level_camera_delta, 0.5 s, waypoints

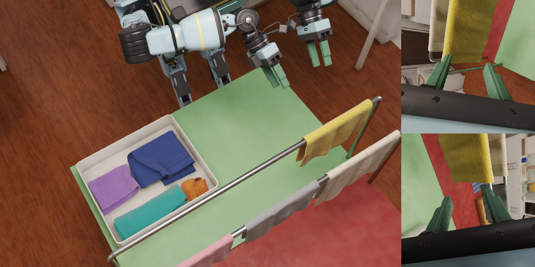R 183 1105 779, 49 64 -59, 33 -76 -56, 53. L 314 1106 853, 27 64 -72, -33 76 55, 54. Base. Camera 2372, -4 87 49, 100 4 0

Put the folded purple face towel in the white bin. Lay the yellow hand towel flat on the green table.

R583517403516503512500 L584522402519498507500 B500500500
